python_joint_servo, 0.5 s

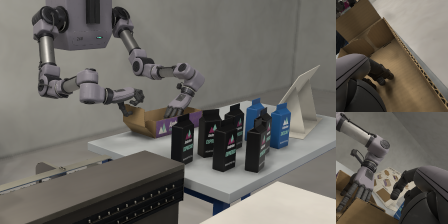R joints 28 18 82 89 -78 -66, 599 -169 922, 23 62 -75, 26 70 66, 34, tips 16 13 111, 24 79 112, 5 44 75, -11 40 67, -27 37 59. L joints 44 -10 55 31 -95 -78, 595 63 815, -4 -2 -100, -1 100 -2, 96, tips 15 9 123, 26 -105 124, 5 -106 125, -16 -106 122, -40 -102 103. Torso joints 426. Base. Camera 1880 -1417 1354, -65 72 -24, 74 67 3
right.servo_j([0.487, 0.308, 1.435, 1.559, -1.356, -1.149])
right.gripper.move(0.034)
right.move_thumb(0.016, 0.013, 0.111)
right.move_index(0.024, 0.079, 0.112)
right.move_middle(0.005, 0.044, 0.075)
right.move_ring(-0.011, 0.040, 0.067)
right.move_little(-0.027, 0.037, 0.059)
left.servo_j([0.766, -0.181, 0.956, 0.541, -1.660, -1.359])
left.gripper.move(0.096)
left.move_thumb(0.015, 0.009, 0.123)
left.move_index(0.026, -0.105, 0.124)
left.move_middle(0.005, -0.106, 0.125)
left.move_ring(-0.016, -0.106, 0.122)
left.move_little(-0.040, -0.102, 0.103)
torso.move(0.426)
base.move(0.000, 0.000, 0.000)

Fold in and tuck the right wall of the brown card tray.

right.servo_j([0.535, 0.164, 1.458, 1.446, -1.430, -1.100])
right.gripper.move(0.033)
right.move_thumb(0.016, 0.014, 0.111)
left.servo_j([0.758, -0.196, 0.921, 0.482, -1.640, -1.350])
left.move_thumb(0.016, 0.008, 0.123)
left.move_index(0.026, -0.105, 0.125)
left.move_middle(0.005, -0.101, 0.128)
left.move_ring(-0.016, -0.107, 0.122)
torso.move(0.425)
